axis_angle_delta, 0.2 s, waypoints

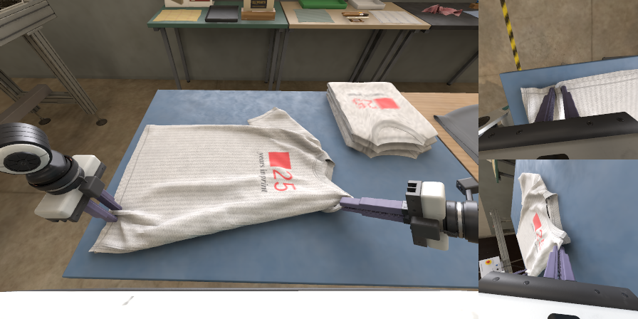R 334 -270 49, 43 65 -63, -49 -42 -77, 3. L 326 330 15, 0 1 -100, 100 0 0, 19. Base. Head 0 53. Camera 144 -1 484, 61 0 -79, 0 -100 0

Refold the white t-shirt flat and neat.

right position: 0.0 0.0 0.0; rotation: -0.64 0.76 -0.13 0.1; gripper: 0.5
left position: 0.2 0.0 -0.3; rotation: -0.65 -0.24 0.72 0.1; gripper: 1.4
base: 0.0 0.0 0.0
